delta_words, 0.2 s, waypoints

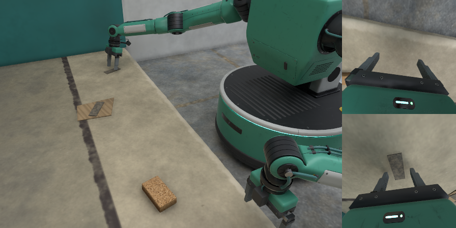R -354 665 1456, -18 97 -19, 70 -1 -71, 62. L 241 602 404, 0 100 0, 42 0 -91, 110. Camera 696, 0 57 82, 100 0 0

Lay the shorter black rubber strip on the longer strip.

R down 4 away 1 tipaway 0 L right 0 tipaway 0
